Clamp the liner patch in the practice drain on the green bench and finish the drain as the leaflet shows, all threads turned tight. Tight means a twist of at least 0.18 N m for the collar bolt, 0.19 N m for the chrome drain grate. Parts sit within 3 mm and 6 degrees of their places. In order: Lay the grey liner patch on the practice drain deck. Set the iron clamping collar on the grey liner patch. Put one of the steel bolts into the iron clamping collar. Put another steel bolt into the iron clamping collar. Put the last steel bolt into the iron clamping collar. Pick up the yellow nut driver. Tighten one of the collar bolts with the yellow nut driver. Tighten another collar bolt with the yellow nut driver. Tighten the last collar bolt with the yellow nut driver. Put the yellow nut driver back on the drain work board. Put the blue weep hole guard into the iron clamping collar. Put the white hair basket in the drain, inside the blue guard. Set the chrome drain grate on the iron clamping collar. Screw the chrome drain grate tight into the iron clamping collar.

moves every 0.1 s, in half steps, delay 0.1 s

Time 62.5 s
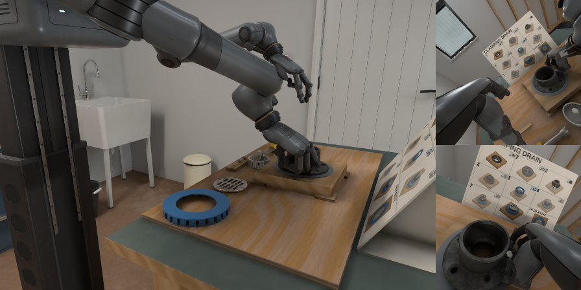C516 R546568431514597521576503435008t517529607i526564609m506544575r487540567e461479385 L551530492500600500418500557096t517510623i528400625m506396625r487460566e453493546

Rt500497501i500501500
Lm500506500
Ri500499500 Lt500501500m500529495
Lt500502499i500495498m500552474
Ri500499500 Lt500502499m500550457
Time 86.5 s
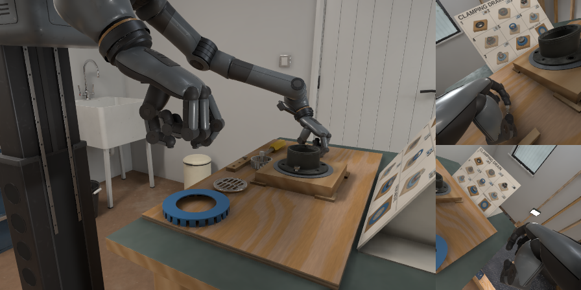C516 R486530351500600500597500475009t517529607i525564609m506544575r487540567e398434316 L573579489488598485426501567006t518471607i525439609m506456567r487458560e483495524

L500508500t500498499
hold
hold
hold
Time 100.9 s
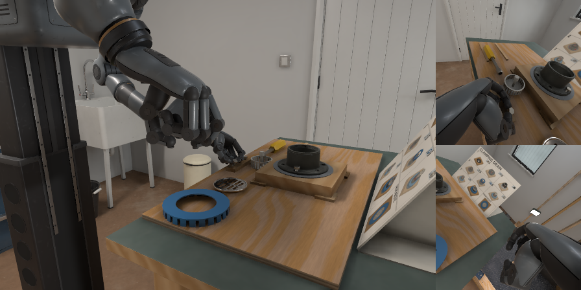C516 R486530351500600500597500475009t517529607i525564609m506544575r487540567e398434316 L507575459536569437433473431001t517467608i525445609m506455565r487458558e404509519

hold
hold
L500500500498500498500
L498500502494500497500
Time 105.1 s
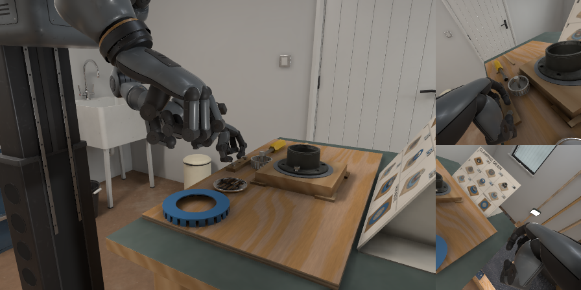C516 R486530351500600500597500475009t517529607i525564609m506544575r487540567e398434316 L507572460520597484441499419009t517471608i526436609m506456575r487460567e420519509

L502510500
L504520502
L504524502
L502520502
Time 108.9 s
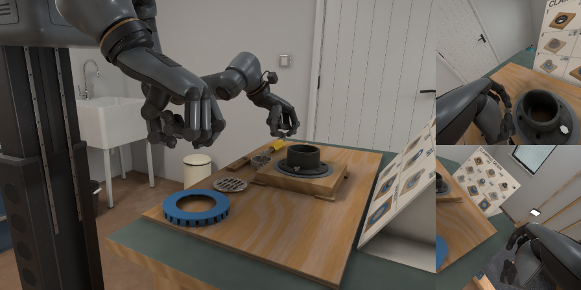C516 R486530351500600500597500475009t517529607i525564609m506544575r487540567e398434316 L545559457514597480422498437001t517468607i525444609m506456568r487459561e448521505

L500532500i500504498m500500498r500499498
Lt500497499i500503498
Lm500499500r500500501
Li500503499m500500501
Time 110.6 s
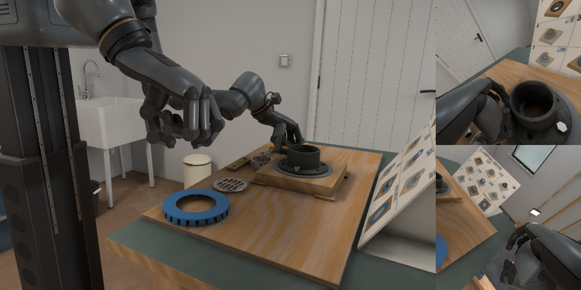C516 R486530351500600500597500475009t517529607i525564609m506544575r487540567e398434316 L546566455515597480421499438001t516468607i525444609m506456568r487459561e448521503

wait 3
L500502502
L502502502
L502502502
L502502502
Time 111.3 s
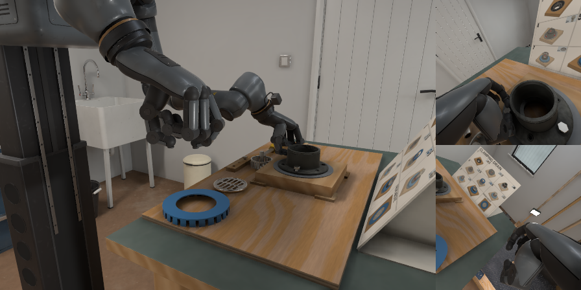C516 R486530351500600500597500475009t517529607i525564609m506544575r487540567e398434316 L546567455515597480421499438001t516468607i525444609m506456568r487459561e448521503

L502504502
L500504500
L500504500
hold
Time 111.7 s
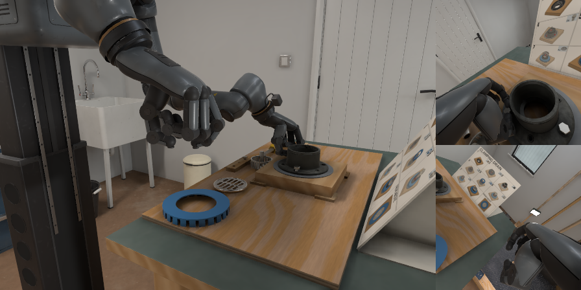C516 R486530351500600500597500475009t517529607i525564609m506544575r487540567e398434316 L546568455515597480421499438001t516468607i525444609m506456568r487459561e448521503

L500502500
hold
hold
hold
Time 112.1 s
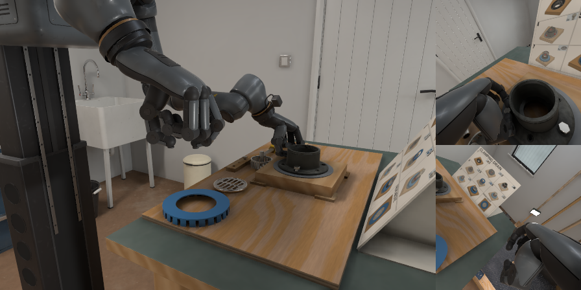C516 R486530351500600500597500475009t517529607i525564609m506544575r487540567e398434316 L546568455515597480421499438001t516468607i525444609m506456568r487459561e448521503

hold
L498504498
L498508498
L500510498
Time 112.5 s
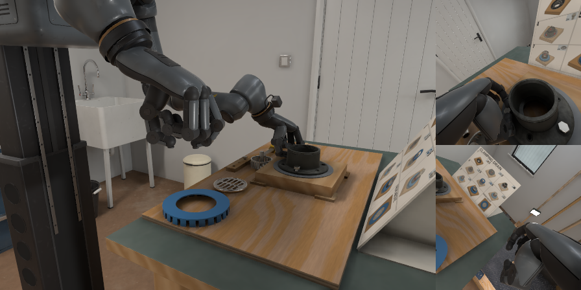C516 R486530351500600500597500475009t517529607i525564609m506544575r487540567e398434316 L546569455515597480421499438001t516468607i525444609m506456568r487459561e448521503

L500510500
hold
hold
hold
L500498500t502497500i500504498
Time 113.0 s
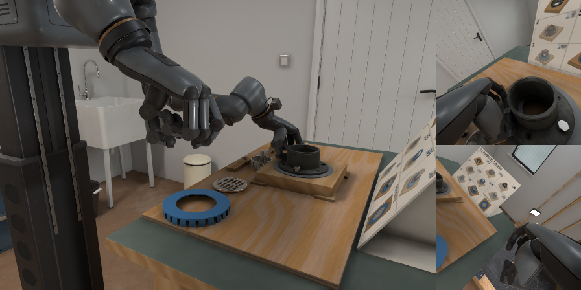C516 R486530351500600500597500475009t517529607i525564609m506544575r487540567e398434316 L546570455515597479421499438001t516467607i525444609m506456568r487459561e448521503

L498494500i500504497m500500499e504498504
Lr500500499e504498504
Lt501498500i500504498
Lt501498499r500500501
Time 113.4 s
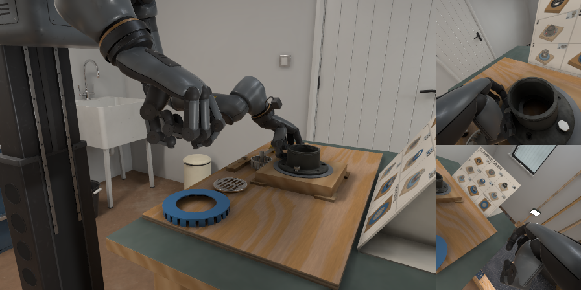C516 R486530351500600500597500475009t517529607i525564609m506544575r487540567e398434316 L546569455514597480421499438001t517467608i525444609m506456568r487459560e449521504

Lm500500501r500500501
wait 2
Lt501499500i500502499
Lt500499500i500499500m500500499
Lt500501500
Lt500502500i500498500
Lt500503500i500498500
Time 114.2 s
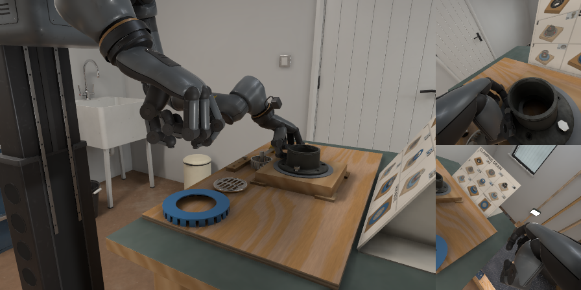C516 R486530351500600500597500475009t517529607i525564609m506544575r487540567e398434316 L546569455515597479421499438002t517468608i525442610m506456568r487459561e449521504

Lt500503500i500497500
Lt500504499i500494499m500500503r500501502
Lt500501500m500500505r500501504
Li500497499m500500505r500501504
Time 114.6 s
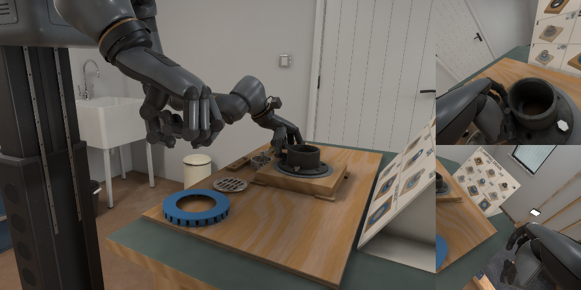C516 R486530351500600500597500475009t517529607i525564609m506544575r487540567e398434316 L546569455515597480421499438009t517472608i525437609m506456569r487459562e449521504

Lm500500504r500500503
Lt501500500r500500502
Lm500500502
Lr500500501
hold
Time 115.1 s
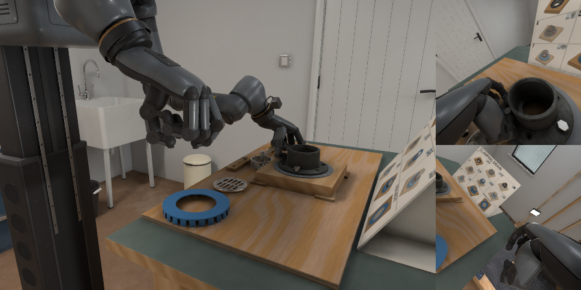C516 R486530351500600500597500475009t517529607i525564609m506544575r487540567e398434316 L546569455515597480421499438009t518472608i526436609m506456575r487460566e449521504

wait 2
L500478502
L496450504500498500500
L485418511
L468402521500496500500e485500515
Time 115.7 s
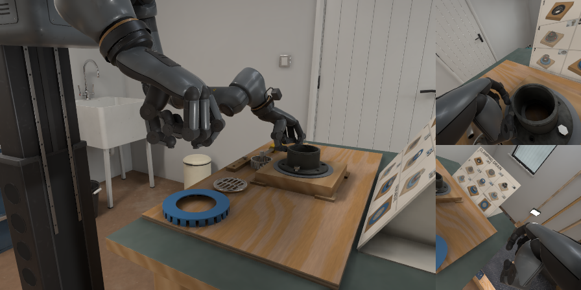C516 R486530351500600500597500475009t517529607i525564609m506544575r487540567e398434316 L545559456515597480422499437009t518472608i526436609m506456575r487460566e448521504

L436424544500490500500e455498530
L408462564500484500500e418494543
L395498575500482500500e395486549
L399528571500484500500e391476546
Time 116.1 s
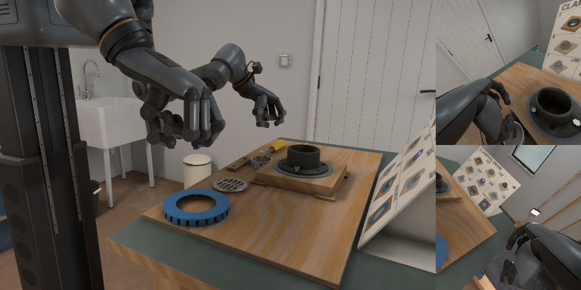C516 R486530351500600500597500475009t517529607i525564609m506544575r487540567e398434316 L531548465517597480427499431009t518472608i526436609m506456575r487460566e438520510

L429572550502488500500e416476534
L459606528502492500500e450484518
L483604512e477492506
L493580505e492498501
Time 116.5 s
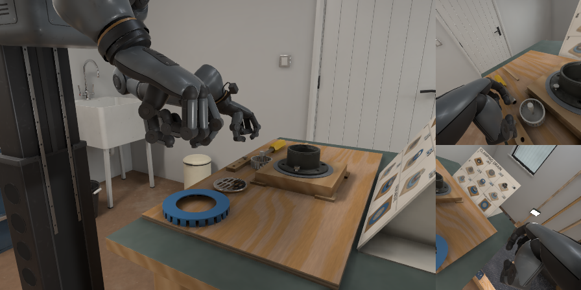C516 R486530351500600500597500475009t517529607i525564609m506544575r487540567e398434316 L517564475519597483433500426009t518472608i526436609m506456575r487460566e421516517

L498542502
hold
hold
hold
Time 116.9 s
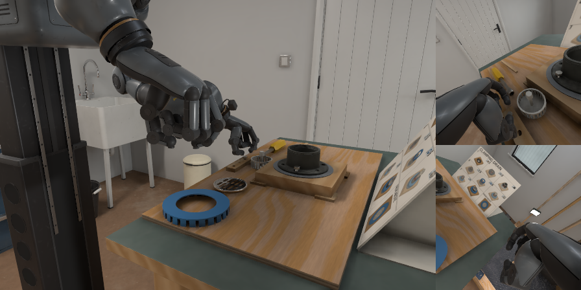C516 R486530351500600500597500475009t517529607i525564609m506544575r487540567e398434316 L517572475519597482433499426009t518472608i526436609m506456575r487460566e420516517

L500500500
hold
hold
hold
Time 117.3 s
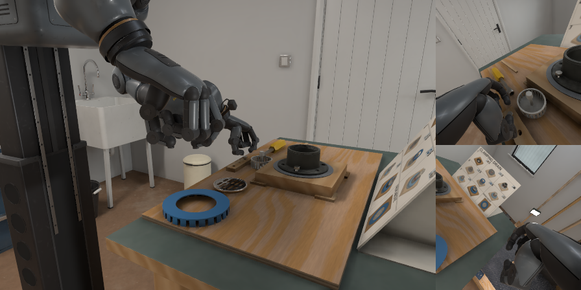C516 R486530351500600500597500475009t517529607i525564609m506544575r487540567e398434316 L517572475518597482433499426009t518472608i526436609m506456575r487460566e419516517

L500508500
L500518500
L502522500
L502522500
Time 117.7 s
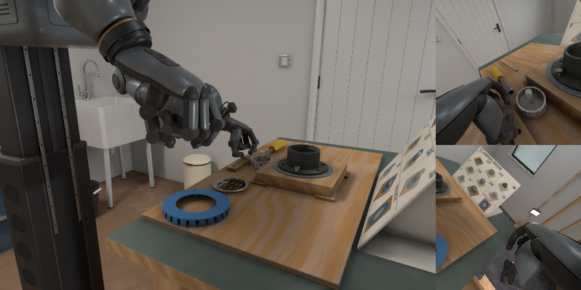C516 R486530351500600500597500475009t517529607i525564609m506544575r487540567e398434316 L517575475518597483433499426009t518472608i526436609m506456575r487460566e420516517

hold
L500504500
hold
Lt499500500
hold
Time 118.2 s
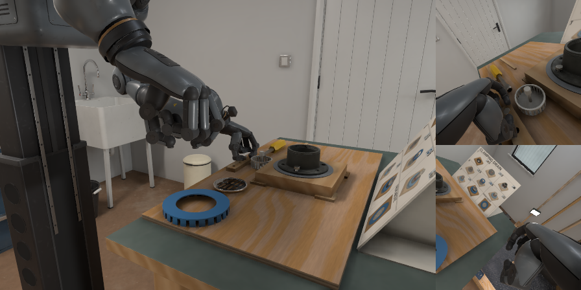C516 R486530351500600500597500475009t517529607i525564609m506544575r487540567e398434316 L517577475518597482433499426009t518471607i526436609m506456575r487460566e420516516

hold
L498500500t500496500i500505500
hold
Li500505500
Li500505500
Li500505500
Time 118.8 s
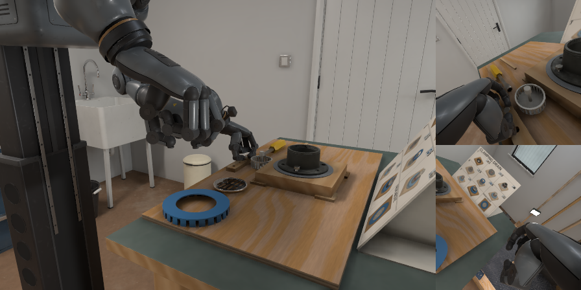C516 R486530351500600500597500475009t517529607i525564609m506544575r487540567e398434316 L517577475518597482433499426003t518468607i525440609m506456575r487460566e420516516

Lt500502500i500501500
Lt500499499i500501498m500500499r500500499
Lt500498499i500502498m500500497r500500497
Lt500495499i499504498
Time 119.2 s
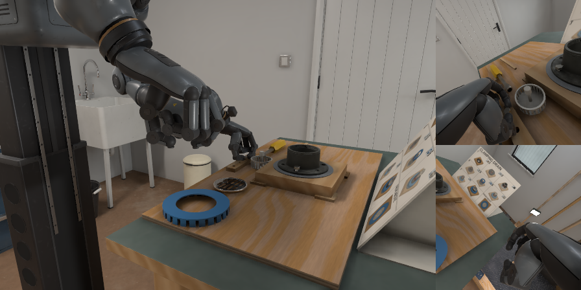C516 R486530351500600500597500475009t517529607i525564609m506544575r487540567e398434316 L517577475518597482433499426003t518469607i525443608m506456574r487460566e420516516

Lm500500497r500500497
Lm500500497r500500497
Lm500500497
L500498500m500500497r500500497
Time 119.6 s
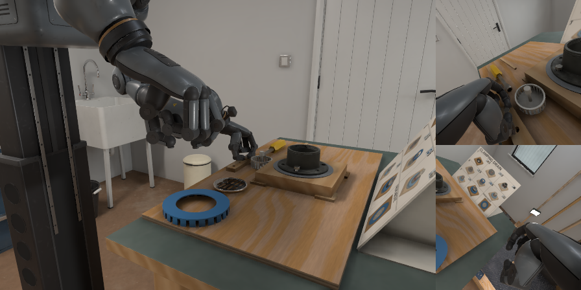C516 R486530351500600500597500475009t517529607i525564609m506544575r487540567e398434316 L517577475518597482433499426001t517467607i525443608m506456571r487460562e420516516

L500488502m500500497
L500476502
L502460498500502500500t501497499i500503499m500500497r500499498
L505444494502506500500t501498499i500502499m500500499r500499499e507496511
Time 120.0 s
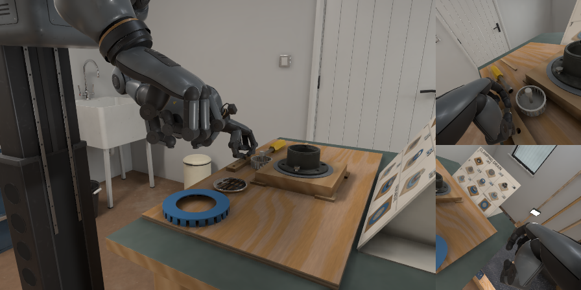C516 R486530351500600500597500475009t517529607i525564609m506544575r487540567e398434316 L517573475518597482433499426001t517467607i525443609m506456567r487460560e419516517

L513420491504516500500m500500501r500499501e518496520
L523402486506528501500e532496525
L545410474508552503500m500500502r500500502e559492538
L566434460510576505500e590484550
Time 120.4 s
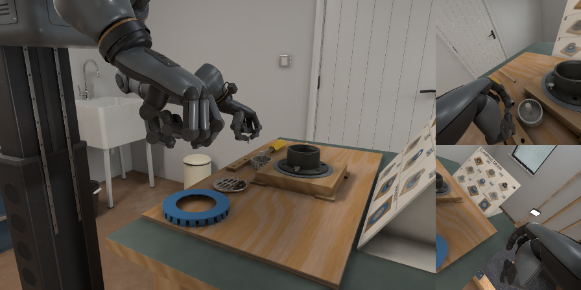C516 R486530351500600500597500475009t517529607i525564609m506544575r487540567e398434316 L520558473516597483425501434001t517468607i525443609m506456567r487458560e423515520

L581464451512592503500e609474554
L585488446512598503500e620460551
L586498444508600505500e629446542
L586500444503600506500t501497499i500503499
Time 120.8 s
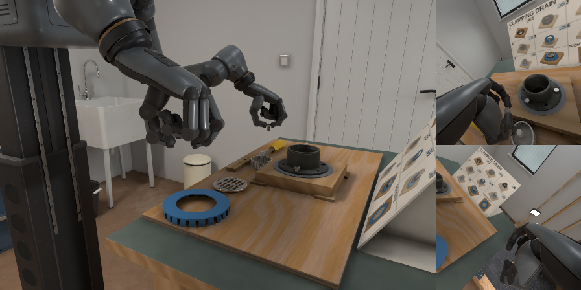C516 R486530351500600500597500475009t517529607i525564609m506544575r487540567e398434316 L535549463502599485400501492001t517468607i525443609m506456568r487459561e445510531

L581500447499598506500t501496499m500500499r500500499
L579498451495594508500i500504499m500500498r500500498
L578502455493588507500
L576508455491584507500t501496498m500500498r500499498e612464420
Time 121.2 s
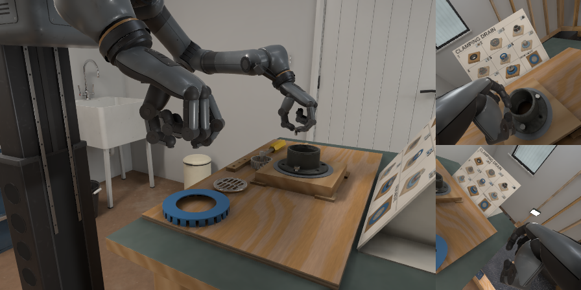C516 R486530351500600500597500475009t517529607i525564609m506544575r487540567e398434316 L554550451486599490425496566001t517467607i525443609m506456567r487459559e481492530

L566522458489574507500
L550546462489558507500
L532564475494540503500
L515560485496522502500
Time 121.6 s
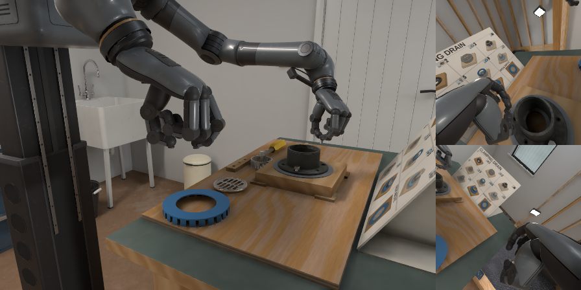C516 R486530351500600500597500475009t517529607i525564609m506544575r487540567e398434316 L566555444477597493461498592001t517467607i525444609m506456565r487458558e495490513

L504544496498508500500
L500522504
L500506504
hold
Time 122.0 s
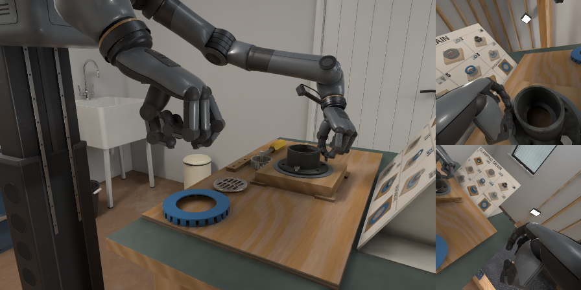C516 R486530351500600500597500475009t517529607i525564609m506544575r487540567e398434316 L568565443475597493470499596001t517467607i525443609m506456565r487458558e498491501

hold
hold
R500500500
L500500500
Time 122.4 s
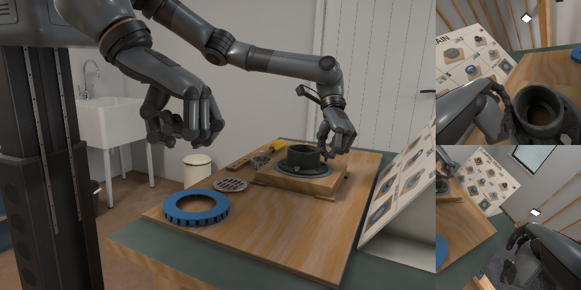C516 R486530351500600500597500475009t517529607i525564609m506544575r487540567e398434316 L568565443476597493470499595001t517467607i525444609m506456565r487458558e498491501

hold
hold
hold
L496502502
L492506503
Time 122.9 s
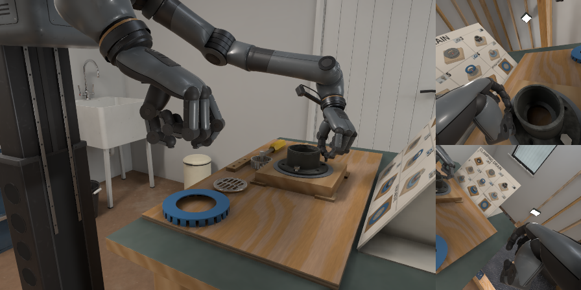C516 R486530351500600500597500475009t517529607i525564609m506544575r487540567e398434316 L568565443476597493470499595001t517467607i525443609m506456565r487458558e498491502

L492508503
L496508502
hold
hold
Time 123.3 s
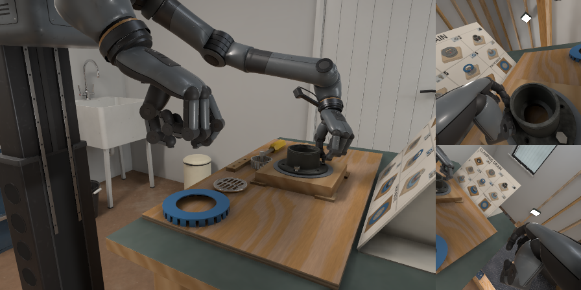C516 R486530351500600500597500475009t517529607i525564609m506544575r487540567e398434316 L566567443476597493470499595001t517467607i525443609m506456565r487458558e497492502

L500500500
hold
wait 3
L500502500
L500504500
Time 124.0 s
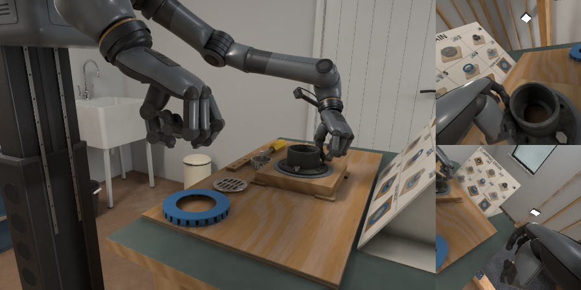C516 R486530351500600500597500475009t517529607i525564609m506544575r487540567e398434316 L567567443476597493470499595001t517467607i525443609m506456565r487458558e497492502

hold
L500502500
L500504498
hold
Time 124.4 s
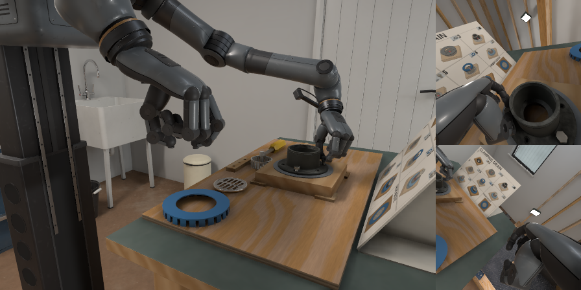C516 R486530351500600500597500475009t517529607i525564609m506544575r487540567e398434316 L567567443476597493470499595001t517467607i525444609m506456565r487458558e497492501

L498504500t501496499i499505497
L500504500
L500502500
hold
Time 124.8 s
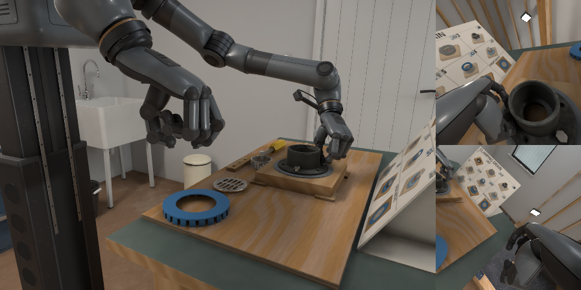C516 R486530351500600500597500475009t517529607i525564609m506544575r487540567e398434316 L567568443476597493470499595001t517467608i525444609m506456565r487458558e497492501

hold
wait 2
L500504502
L502508502
L502508500
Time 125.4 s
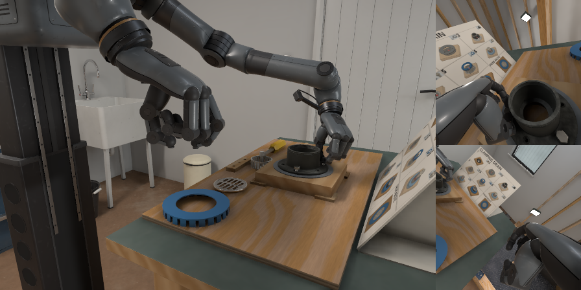C516 R486530351500600500597500475009t517529607i525564609m506544575r487540567e398434316 L567569443476597493470499595001t517467608i525444609m506456565r487458558e497492500

L500508500
hold
hold
hold
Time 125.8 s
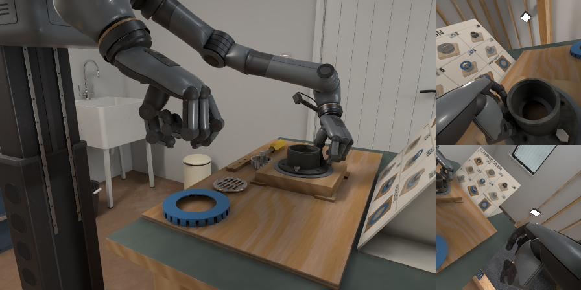C516 R486530351500600500597500475009t517529607i525564609m506544575r487540567e398434316 L566570443476597493470499595001t517467607i525444609m506456565r487458558e497492500

L502498500
L502496500
L502496500
hold
hold
